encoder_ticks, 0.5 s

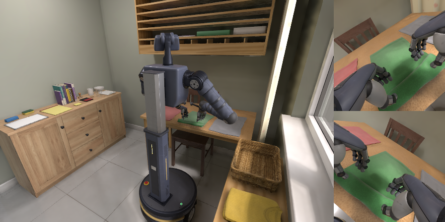R joints 15 42 -58 120 14 -58 55, 390 -86 94, -8 20 -98, 96 28 -2, 35, tips 15 22 124, 21 72 125, 4 72 125, -12 72 122, -27 74 109. L joints 40 38 -92 121 3 -70 95, 376 46 94, -3 -21 -98, -100 7 2, 35, tips 15 -22 124, 21 -71 125, 4 -72 125, -13 -72 121, -28 -74 109. Torso joints 762. Base. Camera -924 -710 788, 74 55 -39, 59 -81 -3
2223,2528,1393,3411,2212,1391,2676,35,15,22,124,21,72,125,4,72,125,-12,72,122,-27,74,109,2504,2482,1006,3421,2079,1246,3130,35,15,-22,124,21,-71,125,4,-72,125,-13,-72,121,-28,-74,109,762,0,0,2048

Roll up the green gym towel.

2035,2543,1422,3433,1870,1537,2782,28,15,28,123,21,69,126,4,70,126,-13,71,122,-27,73,109,2403,2460,927,3419,1760,1178,3211,27,15,-29,123,21,-69,125,4,-71,125,-13,-71,121,-28,-72,109,763,0,0,2048
